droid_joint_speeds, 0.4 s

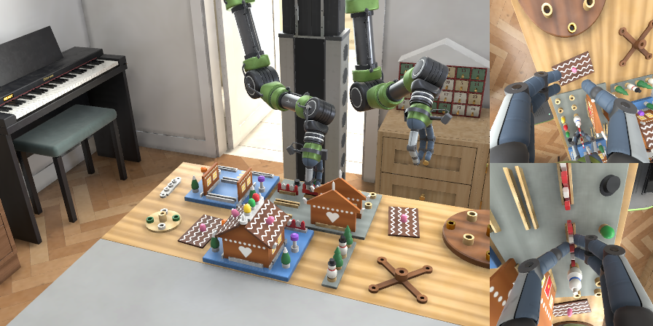R joints -53 18 80 -32 -73 -124, 450 177 54, 0 0 -100, -100 0 0, 1, tips 0 -9 145, 12 9 146, -12 9 147. L joints 45 5 121 36 -91 127, 449 490 204, 17 12 -98, 95 -29 12, 30, tips 0 24 145, 12 -23 146, -12 -24 147. Torso joints 655. Base. Camera 1863 635 951, -79 -39 -48, -41 91 -7

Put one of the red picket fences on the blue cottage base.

[0.08, -0.27, 0.71, 0.05, -0.40, -0.36, 1.00, 0.000, 0.000, 0.000, 0.000, 0.000, 0.000, 0.000, 0.000, 0.000, 0.00, 0.00, 0.00, 0.00, 0.00, 0.00, 0.76, 0.000, 0.000, 0.000, 0.000, 0.000, 0.000, 0.000, 0.000, 0.000, 0.000, 0.000, 0.000, 0.000]
